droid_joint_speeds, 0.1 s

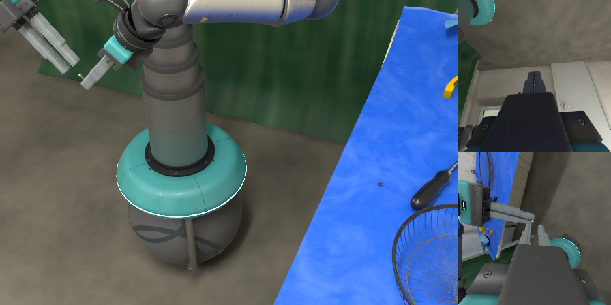R joints 87 38 -81 100 -70 62 -136, 419 32 232, 0 65 -76, 24 -74 -63, 14. L joints 69 51 -61 100 107 -75 136, 423 75 208, 1 -65 -76, 100 2 0, 3. Torso joints 187. Camera 1119 605 823, -68 -28 -68, -36 93 -2

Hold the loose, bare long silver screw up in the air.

[0.00, -0.07, -0.01, -0.05, -0.02, -0.01, 0.02, 0.82, 0.00, 0.00, 0.00, 0.00, 0.00, 0.00, 0.00, 1.00, 0.000]
